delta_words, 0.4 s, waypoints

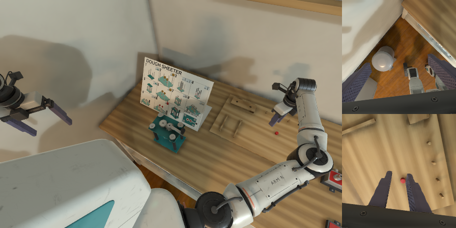R 442 790 434, 0 100 0, 87 0 50, 32. L -523 542 322, 0 100 0, 95 0 30, 128. Base. Camera 890, -8 84 54, 100 10 0

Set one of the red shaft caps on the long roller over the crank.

R right 34 down 45 near 23 cw 2 L right 0 B500500500
